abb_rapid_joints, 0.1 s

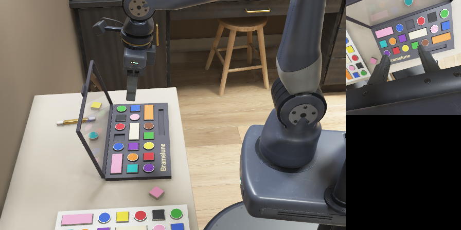R joints -6 12 92 0 68 -4, 456 44 199, 15 2 -99, 17 -99 0, 56. Torso joints 409. Base. Camera 252 829 781, 10 -76 -64, -99 -13 -1
MoveAbsJ [-6.1,11.7,91.8,0.4,67.7,-3.7], vmax, fine, tool0;
g_MoveTo 55.8;
Set_torso [409.3];
Set_base [0.0,0.0,0.0];

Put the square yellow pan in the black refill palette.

MoveAbsJ [-5.0,15.3,82.5,0.6,72.4,-4.9], vmax, fine, tool0;
